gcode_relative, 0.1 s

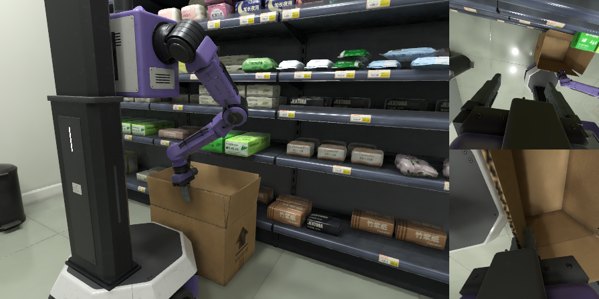R 266 -76 384, 10 -18 -98, 100 0 10, 7. L 426 337 1001, 0 0 -100, 0 -100 0, 94. Camera -588 -779 862, 83 50 -23, 52 -85 1

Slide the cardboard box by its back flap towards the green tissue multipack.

T1 G91 G1 X-0.1 Y4.1 Z-0.2 A0.0 B0.0 C0.0 S0.0
